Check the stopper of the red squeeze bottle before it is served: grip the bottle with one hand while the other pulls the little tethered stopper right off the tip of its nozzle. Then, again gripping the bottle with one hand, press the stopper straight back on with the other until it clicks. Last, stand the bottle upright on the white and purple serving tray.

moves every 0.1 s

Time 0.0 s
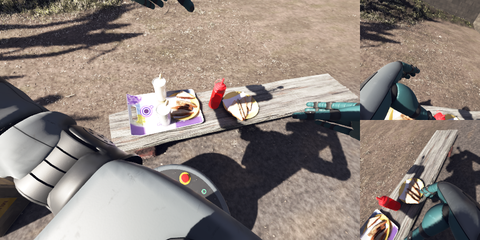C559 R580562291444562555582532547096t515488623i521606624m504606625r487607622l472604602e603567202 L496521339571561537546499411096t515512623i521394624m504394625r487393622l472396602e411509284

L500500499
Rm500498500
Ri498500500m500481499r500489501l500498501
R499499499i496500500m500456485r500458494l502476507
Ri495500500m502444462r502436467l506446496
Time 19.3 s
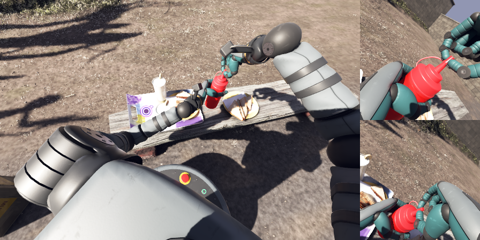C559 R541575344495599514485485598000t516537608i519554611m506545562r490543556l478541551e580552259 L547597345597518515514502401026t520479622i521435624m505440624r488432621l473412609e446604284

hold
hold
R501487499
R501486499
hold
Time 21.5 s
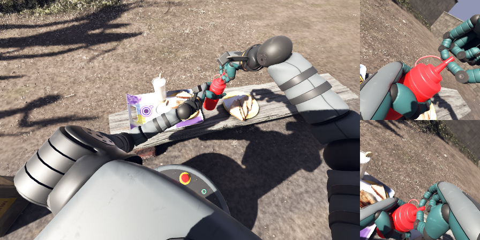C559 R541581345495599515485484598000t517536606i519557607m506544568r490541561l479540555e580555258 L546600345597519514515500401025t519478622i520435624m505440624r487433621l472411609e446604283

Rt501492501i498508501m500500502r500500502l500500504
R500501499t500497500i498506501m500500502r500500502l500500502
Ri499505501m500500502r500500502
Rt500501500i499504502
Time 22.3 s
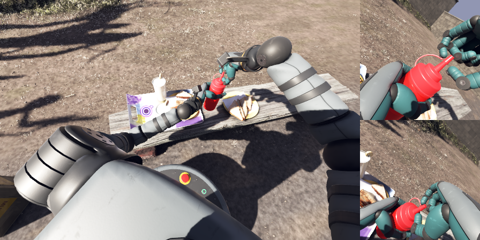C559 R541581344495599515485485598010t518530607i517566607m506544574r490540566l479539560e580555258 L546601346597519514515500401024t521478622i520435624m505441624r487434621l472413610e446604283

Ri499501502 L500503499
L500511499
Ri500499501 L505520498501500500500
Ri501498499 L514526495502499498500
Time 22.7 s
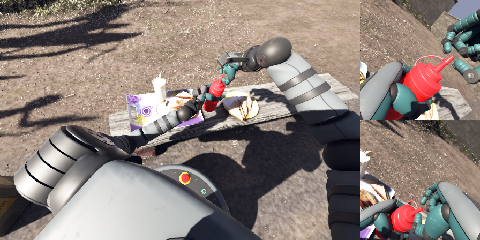C559 R541581345495599515486485598010t518530607i517567609m506544574r490540566l479539560e580555258 L547604346597519514515500401024t521478622i520435624m505441624r487434621l472413610e448606280

R500500499i501498499 L522526492503499497500
R502503498i500498499 L526524491503500497500
R506507497 L522520492502500497500
R509511496500500499500e507501494 L514519494
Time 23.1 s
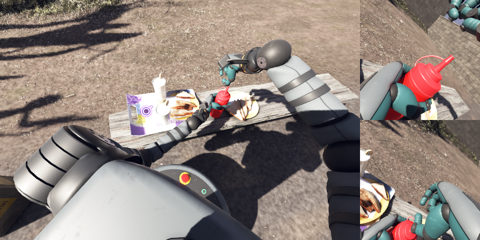C559 R542583344495599515486485598009t518530607i518564608m506543574r490540566l479539560e581556257 L557616342598513515515504401024t521478622i520435624m505441624r487434621l472413610e464611267

R511514496e509500492 L506515497
R512514495e508505492 L502511499
R512516495501500499500 L501509499
R512516495 L500508500
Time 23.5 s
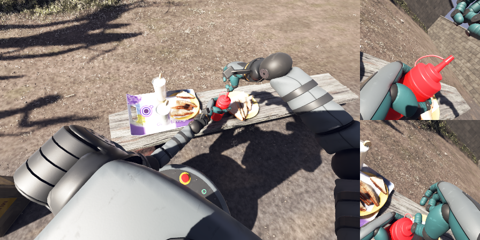C559 R547592349497599515484484598009t518530607i518564608m506543574r490540566l479539560e586560261 L559624348598513517516504401024t521478622i520435624m505441624r487434621l472413610e471613269

R511515495 L500507500
R510513496 L499509499
R508511497500500499500 L499511499
R505507498 L499512499t498467491r500503499l500498499
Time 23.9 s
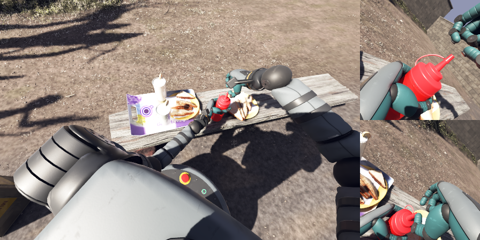C559 R551595341497599516485484598009t518530607i518564608m506543574r490540566l479539560e587561251 L559623342598512515515504401024t523477622i520435624m505441624r487434621l473413610e472611263

R502503499 L499513498
R501501499 Lt496467490l500499500
hold
R500500500
hold
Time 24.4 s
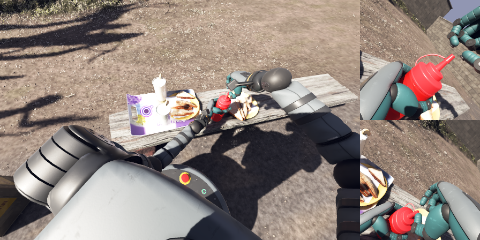C559 R553597341498599516485484598009t518530607i518564608m506543574r490540566l479539560e587561251 L560623342598512515515505401024t523478622i521435624m505441624r487434621l473412610e472611263

R500501500
R501504500
R501508500500500501500
R501511500
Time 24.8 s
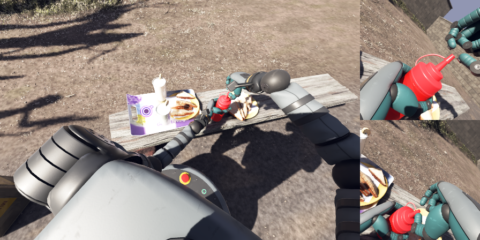C559 R553598341498599516485484598009t518530607i518564608m506543574r490540566l479539560e587562250 L560623342598512515515505401024t523478622i521435624m505441624r487434621l473412610e472611263

R501511501
R501510500
R499507500
hold
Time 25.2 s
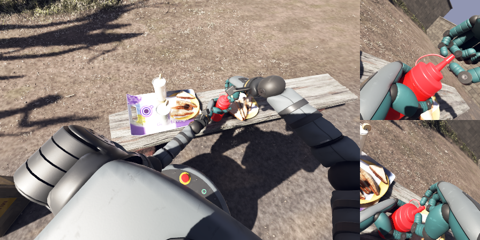C559 R553603341497599515485484598009t518530607i518564608m506543574r490540566l479539560e587564250 L560623342598512515515505401024t523478622i521435624m505441624r487434621l473412610e472611263

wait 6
R500499500
R501499500
hold
hold
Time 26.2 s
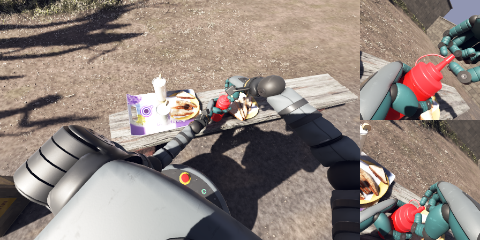C559 R553603341497599516485484598009t518530607i518564608m506543574r490540566l479539560e587564250 L560623342598512515515505401024t523478622i521435624m505441624r487434621l473412610e472611263

hold
Rt500504500i501495500
hold
Ri501495500
R501500500t500502500i501494500
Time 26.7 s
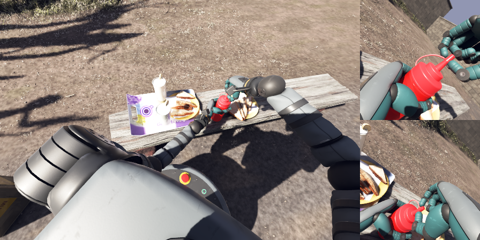C559 R553603341497599516485484598003t518533607i518560609m506543574r490540566l479539560e587564250 L560623342598512515515505401024t523478622i521435624m505441624r487434621l473412610e472611263

Rt500502500
R500500499t500497499i501494499
Rt500499499i500498498
Rt500505497i501493496m500500499r500500499l500500499
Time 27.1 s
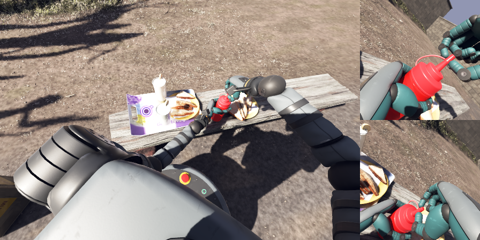C559 R553602341497599516485484598003t518532606i519558609m506543574r490540566l479539560e587564250 L560623342598512515515505401024t523478622i521435624m505441624r487434621l473412610e472611263

Rt501513494i502487492m500500497r500500497l501500497
Rt502519490i504482488
Rt503518490i504481487m500500497r500500497
Rt502516491i503483488m500500497r500500497l501500497
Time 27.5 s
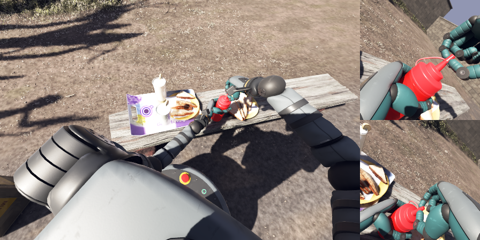C559 R554605348497599516484484598000t517536605i519555608m506544571r490540563l479539557e588566257 L560625349598512516516505401024t523478622i521435624m505441624r487434621l473412610e473613269

Rt502512494i503487492m500500497
R500500500t502508497i502491495m500500497r500500497
Rm500500497r500501497l500500498
Ri502490494m500500497l500500498
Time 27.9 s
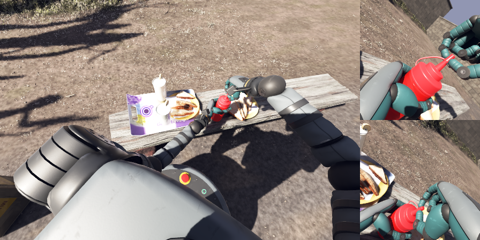C559 R553603341497599516485484598000t518536606i520556609m507544567r490540559l479539554e587564250 L560623342598512515515505401024t523478622i521435624m505441624r487434621l473412610e472611263

Rm500500497r500501497l500501498
Rm500500497
Rm500501498r500501498l500501499
Rl500501499
Rt502511495i503488493m500501499r499502499
Rt502513493i503486491l500501499
Rt502514492i503484490
Rt502513493i503486491m500500501r500500501l500501500
Rt501506497i501495495m500499505r500498503l500499501
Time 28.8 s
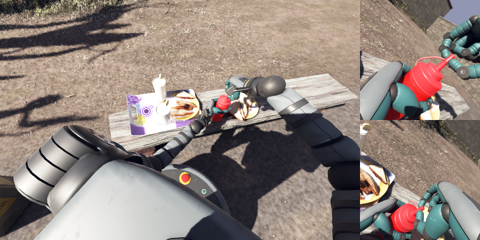C559 R553603341497599516485484598000t517536605i519555609m507545563r490543556l478541551e587564250 L560623342598512515515505401024t523478622i521435624m505441624r487434621l473412610e472611263

Rt500497501i499504498m500498508r500498505l501498505
Rt501494502i499508499m500500506r500498508l501498508
Ri499507499m500500504r500499507
Rt501495501m500500502
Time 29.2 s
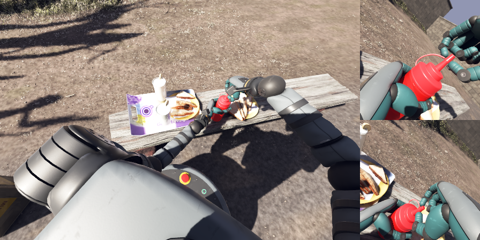C559 R554605348497599515484484598007t518532607i518562607m507544570r490540564l479539558e588567257 L560625349598512516516505401024t523478622i521435624m505441624r487434621l473412610e473613269

Rt500499499i500501500m500500502
Rm500500504r500500501
hold
hold
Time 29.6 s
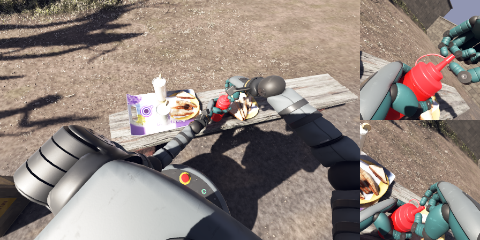C559 R553603341497599516485484598008t518531606i518564607m507543574r490540566l479540559e587564250 L560623342598512515515504401024t523478622i521435624m505441624r487434621l473412610e472611263

hold
R499500500
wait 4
Rt500502500i500498500
Rt500505500i501495500
R499500499
Ri501495500
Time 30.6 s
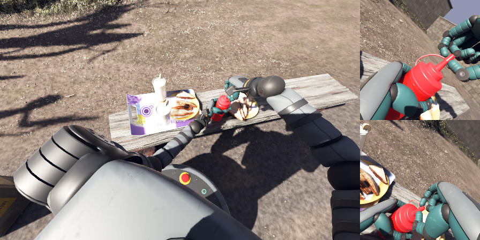C559 R553603341497599516485484598003t518534606i518561608m507543575r490540566l479540559e587564250 L560623342598512515515504401024t523478622i521435624m505441624r487434621l473412610e472611263

Rt500498500i500495500
Rt500496500i500495500
Rt500497500i501494499
Ri501496499
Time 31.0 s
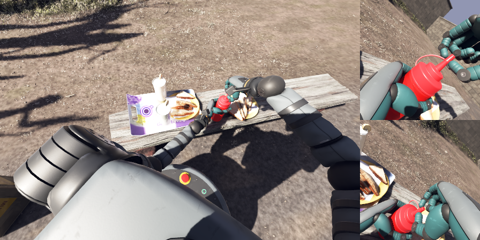C559 R553603341497599516485484598004t518531606i519557609m507544575r490540566l479540559e587564250 L560623342598512515515505401024t523478622i521435624m505441624r487434621l473412610e472611263

Rt500505498i501495496m500500499r500500499
Rt500502500i500499499r500501500
Rt500503500
Rt501506497i502492496m500500499r500500499l500500499
Rt501514493i503484491m500500497r500500497l500500497
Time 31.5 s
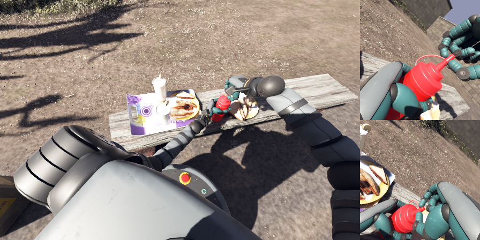C559 R553603341497599516485484598002t518533606i518558609m507544574r490541566l479540559e587564250 L560623342598512515515505401024t523478622i521435624m505441624r487434621l473412610e472611263

R500500500t502519489i504479486
Rm500500497r500500497
Rm500500497r500500497l501501498
Rt503518490m500500497l501501498
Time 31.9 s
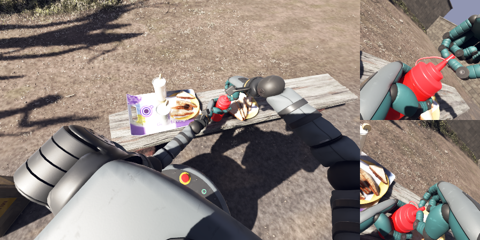C559 R553603341497599516485484598000t517536605i519555608m507544570r490540562l479540556e587564250 L560623342598512515515505401024t523478622i521435624m505441624r487434621l473412610e472611263

Ri504481487m500500497r500500497l501501498
Rt503518489m500500497r500501497l500500498
Rm500500497l500500498
hold
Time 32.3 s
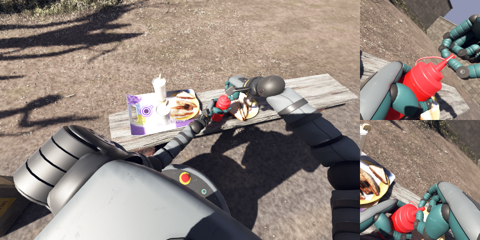C559 R553603341497599516485484598000t517536605i519555608m507544566r490541559l479541553e587564250 L560623342598512515515504401024t523478622i521435624m505441624r487434621l473412610e472611263

Rt503519489i504480486m500500497r500501498l500501498
hold
hold
Rt503518490i504481487m500501499r500501499l500501499
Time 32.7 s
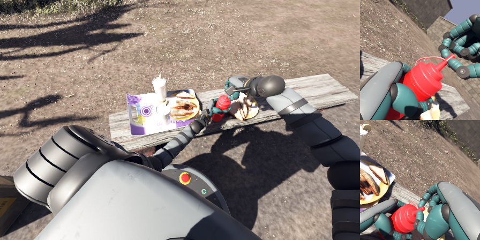C559 R553603341497599516485484598000t517536606i519554609m507544563r490542557l478541552e587564250 L560623342598512515515504401024t523478622i521435624m505441624r487434621l473412610e472611263

Rt502514493i503485490m500501499r500501498l500501499
Rt502509496i502489494
Rt502508496i502491494r499500500
Rt502503498i501498496m500499505r500499502l500499501
Rt501498500i500505498m500499506r500498506l502496505
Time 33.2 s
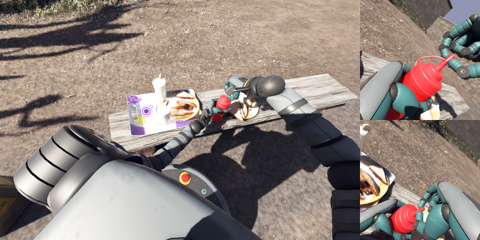C559 R553602341497599516485484598000t517535606i519555609m507544563r490542556l478542551e587564250 L560623342598512515515504401024t523478622i521435624m505441624r487434621l473412610e472611263

Rt500496500i499507499m500497509r500498509l501497508
Rt500496501i499506499m499499507
Rt500496501i499504500m499500506l500500504
Rt500499500i499502500r500500502l500500502
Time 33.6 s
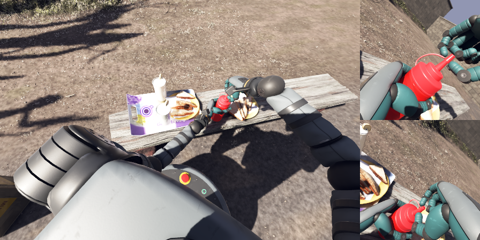C559 R553605348497599515484484598007t518531607i518563608m506542573r490540565l479539559e588567257 L560625349598512516516504401024t523478622i521435624m505441624r487434621l473412610e473613269

Ri499500500
Ri500499500r500500501
Rm500501500
R500499500
R501499500
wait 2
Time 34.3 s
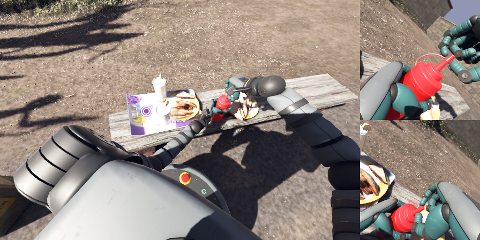C559 R553603341497599516485484598008t518531606i518563608m506544574r490540566l479539560e587564250 L560623342598512515515504401024t523478622i521435624m505441624r487434621l473412610e472611263

hold
Rt500505500i501495500
hold
R500501500i501495500
Ri500495500
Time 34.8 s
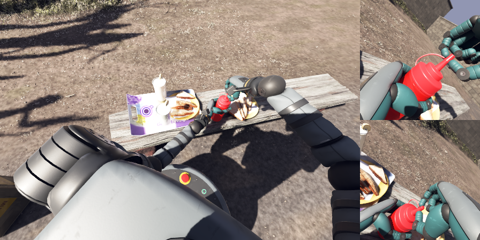C559 R553603341497599516485484598001t518535606i519559608m506544574r490540566l479539560e587564250 L560623342598512515515504401024t523478622i521435624m505441624r487434621l473412610e472611263

Rt500496500i500495500
Rt500497500i500499499
Rt501507496i502492495m500500499r500500499l500500499
R499501499t502516492i503486490m500500497r500500497l501500497
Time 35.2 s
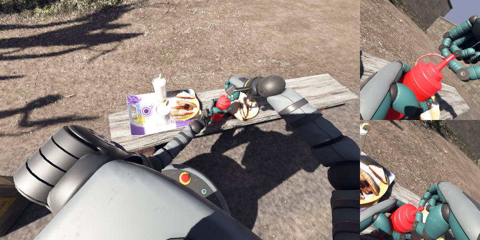C559 R553603341497599516485484598000t518535605i519556607m506544574r490540565l478539559e587564250 L560623342598512515515504401024t523478622i521435624m505441624r487434621l473412610e472611263

hold
Rt501510496i501490495m500500497r500500497
Rm500500497r500500497l501501497
Rm500500497
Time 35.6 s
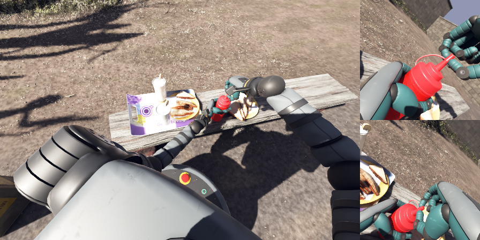C559 R553603341497599516485484598000t517536606i519556608m506544570r490540562l479540556e587564250 L560623342598512515515504401024t523478622i521435624m505441624r487434621l473412610e472611263

Rt502510495i503489494m500500497r500500497
R500500500t502511494i503488493m500500497r500501497l500500498
R500499500m500500497l500500498
R500497500t502512494i503487493m500500497r500501497l500500498
R500496500m500500497l500501498
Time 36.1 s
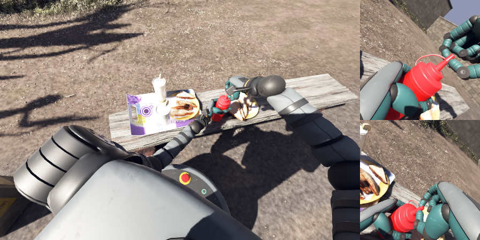C559 R554605348497599515484484598000t517536606i519555608m506544566r490541558l479540553e588566257 L560625349598511516516504401024t523478622i521435624m505441624r487434621l473412610e473613269

R499494499t502513493i503486492m500501498r500501498
R499492499t502516491i503484490m500501498
R499491500t503518489i504482487r499501499l500501499
R499490500t503521487i504480485r499501499
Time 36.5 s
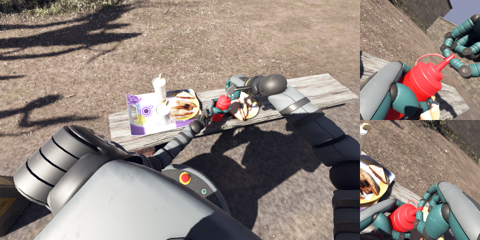C559 R554604348497599515485485598000t517536607i519555609m506545563r490542556l479541551e588566257 L560625349598512516516505401024t523478622i521435624m505441624r487434621l473412610e473613268

Ri504480484
R498490501t503521486r500501500
Ri504481485
hold
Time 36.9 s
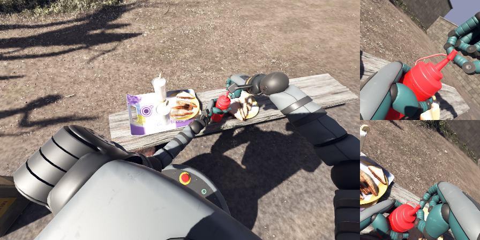C559 R554603348497599515485485598000t516539606i519553609m506545563r490543556l478542551e588565257 L560625349598511516516504401024t523477622i521435624m505442624r487435621l473412610e473613268

hold
R499498500
R500500500
R500502500
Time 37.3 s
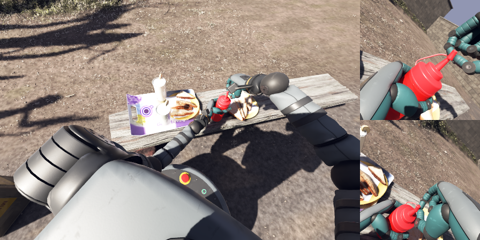C559 R554600341497599516485484598000t516539606i519553609m506545563r490543556l478542551e587563250 L559623342598511515515504401024t523477622i521435624m505442624r487435621l473412610e472611263

R500503500
R501505499t504515490i504484488r500501499
R501506499
R501506499499500500500t504517489i504482487
Rt504519487i504481485
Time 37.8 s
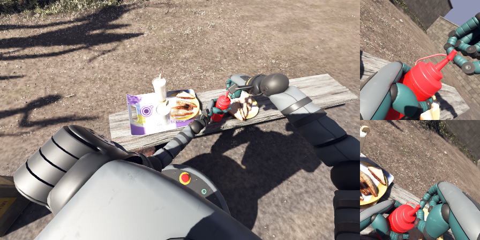C559 R554601342496599516485483598000t516539606i519553609m506545563r490544555l478542551e587563250 L560623342598511515515504401024t523477622i521435624m505442624r487435621l473412610e472611263

hold
hold
Rt504516490i504483487
R501507499t503514491i503485489
